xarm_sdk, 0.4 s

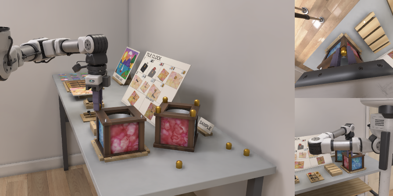R 548 -117 148, 0 0 -100, 80 60 0, 20. Base. Camera -59 -1013 504, 66 69 -29, 73 -69 1
arm.set_servo_cartesian([548.4, -117.3, 148.2, -179.9, -0.3, 126.9])
arm.set_gripper_position(152)
base.move(0.0, 0.0, 0.0)

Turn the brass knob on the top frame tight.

arm.set_servo_cartesian([549.3, -117.9, 149.3, -179.8, 0.0, 103.1])
arm.set_gripper_position(268)
base.move(-0.1, 0.0, 0.0)
